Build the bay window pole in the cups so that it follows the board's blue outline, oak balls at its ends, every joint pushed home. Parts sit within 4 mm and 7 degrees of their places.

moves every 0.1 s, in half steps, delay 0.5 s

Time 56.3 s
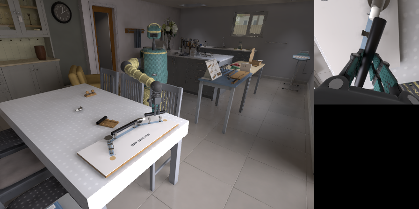C524 R501662572500600500462500593027e426586665

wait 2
R500498500
R500500498
R506506489
R513514481498502500500
R509524486
R503526493
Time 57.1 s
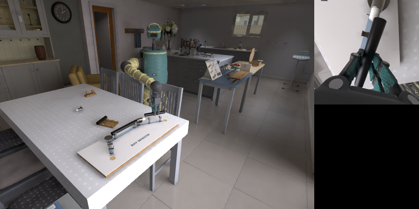C524 R500662572501600500462500593027e426586665

R500520498
R498514498
R498508498
R496502499
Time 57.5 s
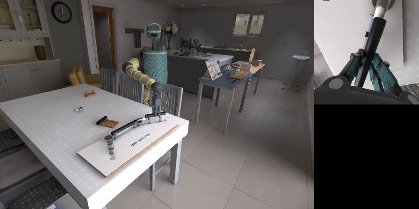C524 R502665569500600500463500593027e430589664

R491500498
R487500495
R482500493
R480500494
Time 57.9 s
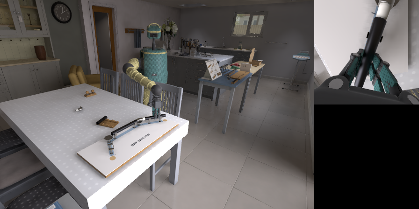C524 R502669568500600500463501593027e431591664

R482500493
R487500495
R493500497
R498500498
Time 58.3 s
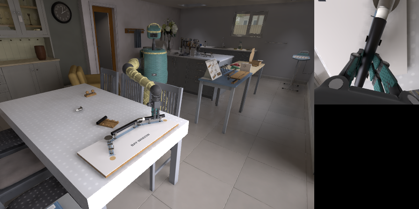C524 R498669567500600500463501593027e429591664

hold
hold
R500502500500500500517
hold
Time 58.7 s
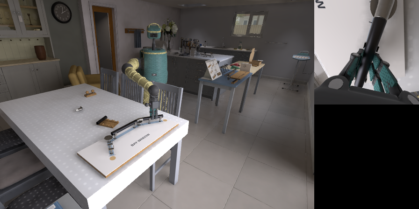C524 R496669566500600500463501593027e428592664

hold
R500498502
hold
hold
hold
